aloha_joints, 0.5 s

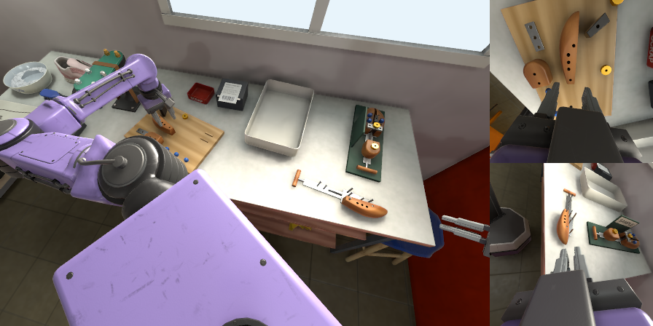R joints 85 41 66 53 135 91 3, 584 -223 135, -14 81 -56, 70 48 53, 14. L joints 102 129 69 106 -71 -97 96, 213 631 106, 0 0 -100, 100 -5 0, 46. Torso joints 821. Base. Head 48 61. Camera 93 49 698, 32 36 -88, 75 -66 0
[1.777, 2.249, 1.204, 1.853, -1.234, -1.696, 1.677, 0.49, 1.479, 0.720, 1.155, 0.930, 2.355, 1.592, 0.050, 0.15, 0.821, 0.000, 0.000, 0.000, 0.845, 1.070]

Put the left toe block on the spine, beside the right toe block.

[1.798, 2.239, 1.170, 1.760, -1.248, -1.660, 1.722, 0.49, 1.479, 0.720, 1.155, 0.930, 2.355, 1.592, 0.050, 0.15, 0.821, 0.000, 0.000, 0.000, 0.843, 1.069]
